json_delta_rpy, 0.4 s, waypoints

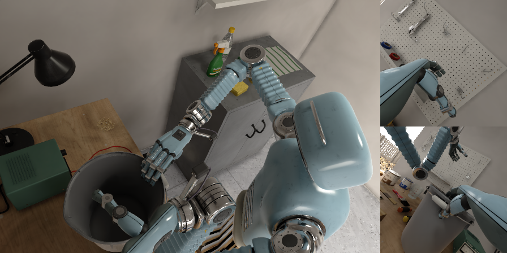R 399 -24 235, 15 43 -89, 33 83 46, 56, tips 16 81 126, 25 155 127, 7 151 127, -11 155 122, -29 156 103. L 488 309 584, 99 -16 -2, -16 -98 -10, 108, tips 16 -23 126, 25 -155 127, 7 -155 127, -11 -156 122, -28 -156 103. Camera 379 428 1048, -3 -64 -77, -96 -20 20

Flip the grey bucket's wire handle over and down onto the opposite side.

{"right": {"position": {"x": 6.5, "y": 6.6, "z": 12.3}, "rotation": {"roll": -0.1, "pitch": -0.1, "yaw": -0.1}, "thumb": {"thumb_x": -0.1, "thumb_y": 0.3, "thumb_z": 0.2}, "middle": {"middle_x": 0.0, "middle_y": -0.2, "middle_z": 0.0}, "ring": {"ring_x": 0.0, "ring_y": -0.1, "ring_z": 0.0}, "little": {"little_x": -0.5, "little_y": 1.6, "little_z": -1.6}}, "left": {"position": {"x": -0.3, "y": 0.0, "z": 0.2}, "rotation": {"roll": 0.0, "pitch": -0.1, "yaw": 0.0}}}
